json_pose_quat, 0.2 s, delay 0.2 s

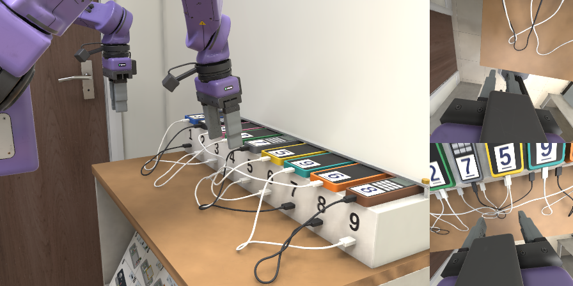R 486 -69 157, 18 0 -98, 0 -100 0, 71. L 370 272 172, 0 0 -100, 0 -100 0, 26. Base. Camera 73 -811 387, 45 85 -27, 88 -47 0
{"right": {"position": [0.486, -0.069, 0.157], "rotation": [0.000, -0.996, 0.000, -0.088], "gripper": 0.071}, "left": {"position": [0.370, 0.272, 0.172], "rotation": [0.001, 1.000, 0.001, 0.001], "gripper": 0.026}, "base": [0.000, 0.000, 0.000]}

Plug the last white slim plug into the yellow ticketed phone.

{"right": {"position": [0.394, -0.030, 0.181], "rotation": [0.000, -0.983, 0.000, -0.185], "gripper": 0.084}, "left": {"position": [0.370, 0.273, 0.172], "rotation": [0.000, 1.000, 0.001, 0.001]}}
